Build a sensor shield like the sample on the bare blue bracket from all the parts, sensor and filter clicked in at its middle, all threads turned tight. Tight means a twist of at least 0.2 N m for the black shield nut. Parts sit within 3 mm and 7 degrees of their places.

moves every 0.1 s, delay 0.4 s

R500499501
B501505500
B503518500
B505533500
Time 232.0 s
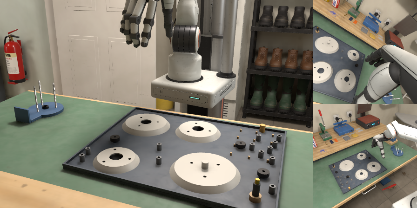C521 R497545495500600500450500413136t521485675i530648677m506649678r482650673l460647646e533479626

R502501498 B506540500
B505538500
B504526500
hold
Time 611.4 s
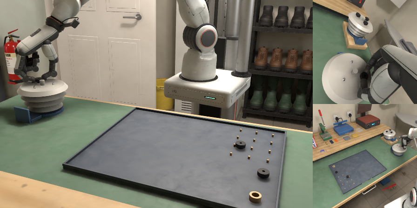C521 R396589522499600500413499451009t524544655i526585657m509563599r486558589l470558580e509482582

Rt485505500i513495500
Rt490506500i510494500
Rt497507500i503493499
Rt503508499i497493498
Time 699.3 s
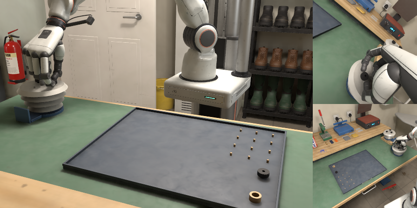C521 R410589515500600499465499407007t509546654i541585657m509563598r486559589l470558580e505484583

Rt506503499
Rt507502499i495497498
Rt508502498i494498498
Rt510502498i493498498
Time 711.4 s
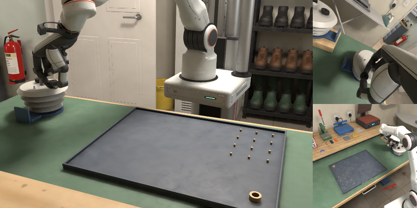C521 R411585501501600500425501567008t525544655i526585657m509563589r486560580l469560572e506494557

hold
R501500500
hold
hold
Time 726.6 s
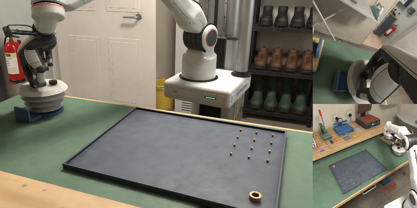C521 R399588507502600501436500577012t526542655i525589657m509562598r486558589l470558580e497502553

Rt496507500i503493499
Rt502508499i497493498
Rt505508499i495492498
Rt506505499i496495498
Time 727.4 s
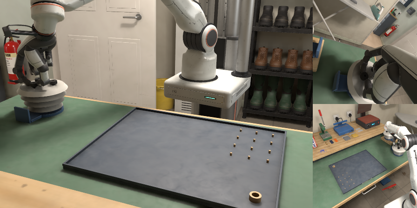C521 R399588507502600501436500577000t511550654i539581656m509562598r486558589l470558580e497502553

Rt510502498i494496497
Rt510503497i494496497
Rt509505498i494495498
Rt508506498i497495498
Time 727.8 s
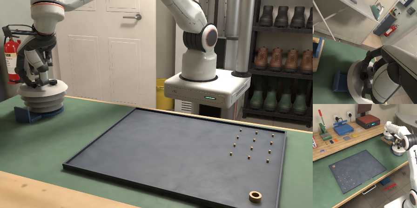C521 R399588507502600501436500577003t515548655i534583657m509562598r486558589l470558580e497502553

Rt504499500i498501500
Rt503496500i500504500
Rt501496500i499504500
Rt496497500i503503500
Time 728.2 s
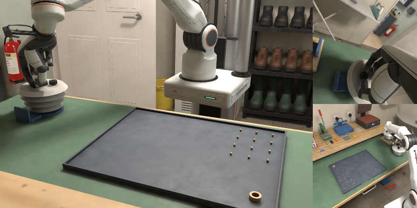C521 R399588507502600501436500577008t523544655i526585657m509562598r486558589l470558580e497502554

Rt489500500i510500500
Rt485504500i515496500
Rt486506499i513494499
Rt493507499i506493499
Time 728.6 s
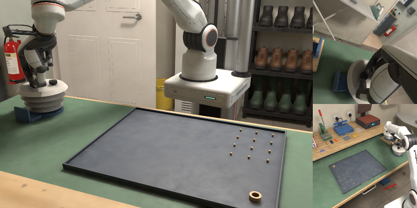C521 R399588507502600501436500577013t526541655i525589657m509562598r486558589l470558580e497502553

Rt500507499i499493498
Rt505508499i495492498
Rt506506499
Ri496495498
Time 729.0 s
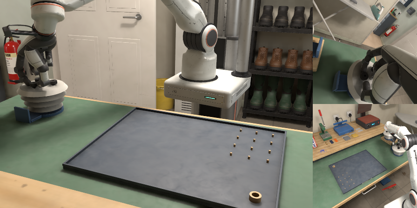C521 R399588507502600501436500577007t510545654i541585657m509562598r486558589l470558580e497502553

Rt506503499i496496498
Rt507502499i494496498
Rt509502499i494497498
Rt510502498i493497497
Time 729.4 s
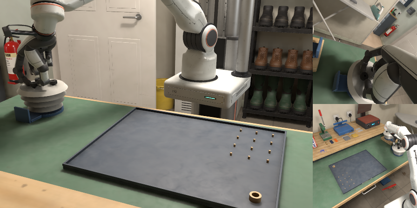C521 R399588507502600501436500577001t511550654i539581657m509562598r486558589l470558580e497502553

Rt510503498i493496497
Rt510504498i494495497
Rt508505498
Rt505500500i498500500
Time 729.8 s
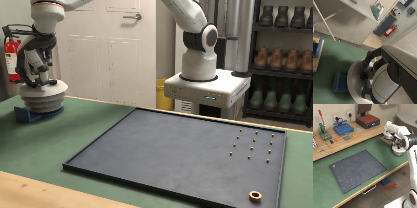C521 R399588507502600501436500577005t516547655i534584657m509562598r486558589l470558580e497502554

Rt503497500i499502500
Rt502495500i499504500
R500500500t499496499i502503499
Rt492499500i507501500
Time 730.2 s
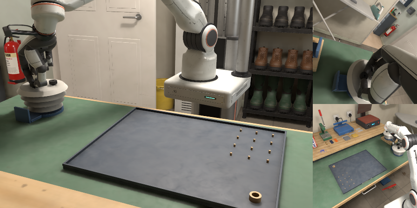C521 R399588507502600501436500577008t524544655i526586657m509562598r486558589l470558580e497502554

Rt486503500i513497500
Rt485506500i514494500
Rt490507499i509494499
Rt498507500i502494499
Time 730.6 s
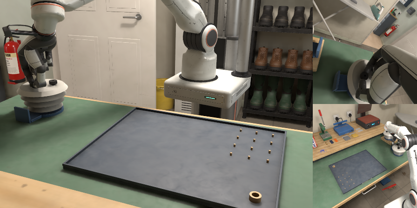C521 R399588507502600501436500577014t526540654i526590657m509562598r486558589l470558580e497502553

Rt503508499i496493498
Rt505508499i495492498
Rt505504499i495494498
Rt506503499i496495498
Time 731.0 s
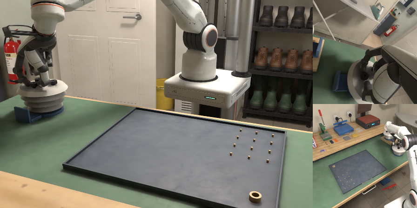C521 R399588507502600501436500577005t509546654i541584656m509562598r486558589l470558580e497502553

Rt507502498i495496497
Rt508503498i494497497
Rt509503498i493497497
Rt509503498i493496498
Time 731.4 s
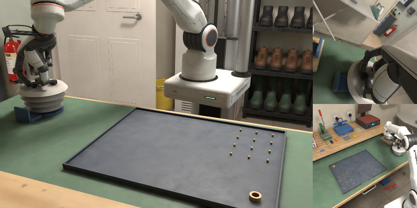C521 R399588507502600501436500577001t511550655i538581657m509562598r486558589l470558580e497502553

Rt509504498i494495498
Rt508505498i495495498
Rt507505498
Rt503498499i498501499
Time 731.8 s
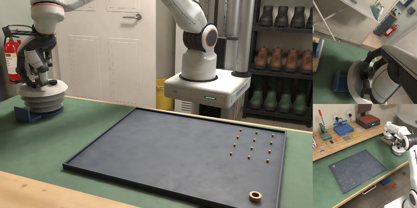C521 R399588507502600501436500577006t518546655i532585657m509562598r486558589l470558580e497502553

Rt502495499i499505499
Rt500495500
Rt495497500i505503500
R501499501t488501500i511499500
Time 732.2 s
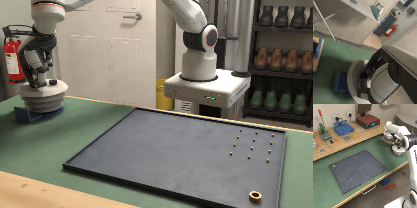C521 R399588507502600501436500577008t526545655i525585657m509562598r486558589l470558580e497502553

Rt484505500i515495500
Rt487507500i511493500
Rt495507500i505493500
Rt501508499i498493499
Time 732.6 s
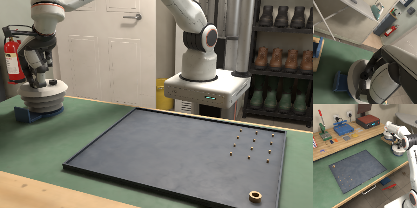C521 R399588507502600501436500577015t524540654i528590657m509562598r486558589l470558580e497502553

Rt505508499i495492498
Rt506505499
Ri496496498
Rt506502499i496496498
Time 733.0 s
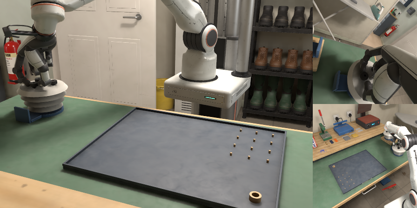C521 R399588507502600501436500577004t509547654i541582657m509562598r486558589l470558580e497502553

Rt507502498i494497497
Rt508502498i493497497
Rt509502498i493497497
Rt510503498i494496497
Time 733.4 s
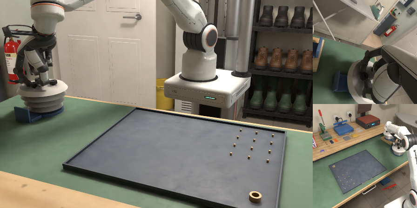C521 R399588507502600501436500577001t512550655i538581657m509562598r486558589l470558580e497502553

Rt509504498i495495497
Rt508505498
Rt504499500i498500500
Rt502497500i499503500
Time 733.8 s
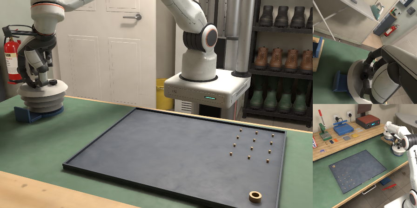C521 R399588507502600501436500577006t519546655i530585657m509562598r486558589l470558580e497502553

Rt501495500i499505500
Rt497496500i502503499
Rt491499500i509501500
Rt485504500i514496500
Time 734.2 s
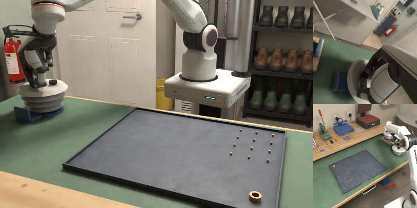C521 R399588507502600501436500577009t526544655i525586657m509562598r486558589l470558580e497502553

Rt485506500i514494500
Rt491507499i507494499
Rt499507500i500493499
Rt505508499i496492498
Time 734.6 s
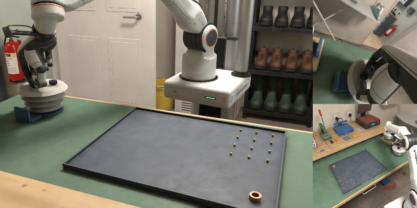C521 R399588507502600501436500577014t520540655i531590657m509562598r486558589l470558580e497502553

Rt506507499i496493498
Rt505504499i496495498
Rt505503499i495496498
Rt506502499i494497498
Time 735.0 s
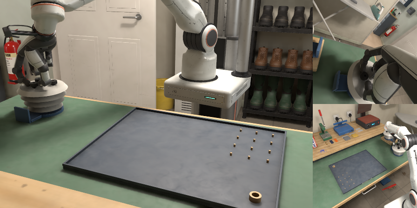C521 R399588507502600501436500577002t510549654i540582656m509562598r486558589l470558580e497502553

Rt508501498i494497497
Rt510502498i494497497
Rt510503498i493496497
Rt510504498i494496498
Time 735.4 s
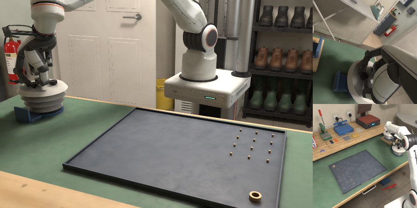C521 R399588507502600501436500577001t513550655i537581657m509562598r486558589l470558580e497502553

Rt508505498i495495498
Rt506506498
Rt503498500i499502500
Rt502495500i499505500
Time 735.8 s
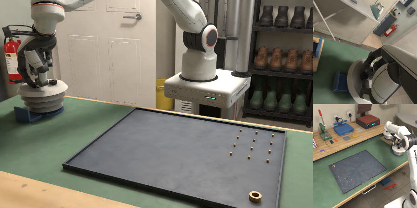C521 R399588507502600501436500577007t520545655i529585657m509562598r486558589l470558580e497502553

Rt500496499i500504499
Rt494498499i506502499
Rt487502500i512498500
Rt485505500i515495500
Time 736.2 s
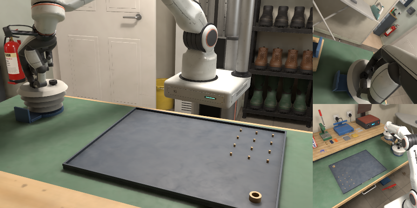C521 R399588507502600501436500577010t525543655i525587657m509562598r486558589l470558580e497502553

Rt489507500i511494500
Rt496507500i503493499
Rt502508499i497492498
Rt505508499i495492498
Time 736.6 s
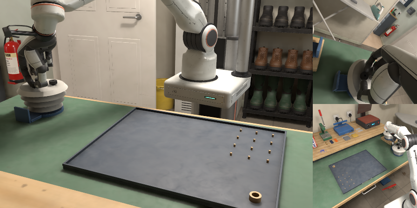C521 R399588507502600501436500577013t517541655i534589657m509562598r486558589l470558580e497502553

Rt506505499
Rt506503499i496496498
Rt506502499i495496498
Rt508502498i494497497
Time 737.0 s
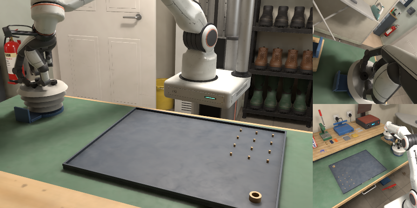C521 R399588507502600501436500577001t511550654i540581656m509562598r486558589l470558580e497502553

Rt509502498i493497497
Rt510503498i493497497
Rt510504498i493496498
Rt509505498i495495498
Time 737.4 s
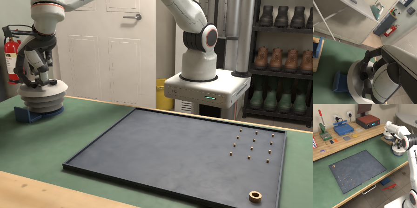C521 R399588507502600501436500577002t513548655i537582657m509562598r486558589l470558580e497502553

Rt508505498
Rt504499500i498501500
Rt503496500i499504500
Rt501496499
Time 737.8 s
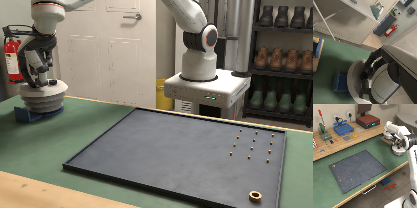C521 R399588507502600501436500577007t521545655i528586657m509562598r486558589l470558580e497502554

Rt496497499i504502499
Rt489500499i510499499
Rt485504500i514496499
Rt486506500i512494500
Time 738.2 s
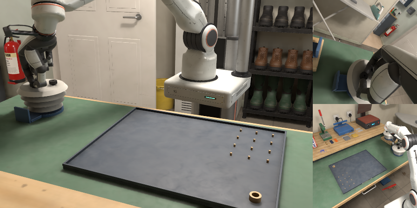C521 R399588507502600501436500577012t526542655i525588657m509562598r486558589l470558580e497502553

Rt493507500i506494500
Rt500507499i499493499
Rt505508499i496492498
Rt506506499i495493498
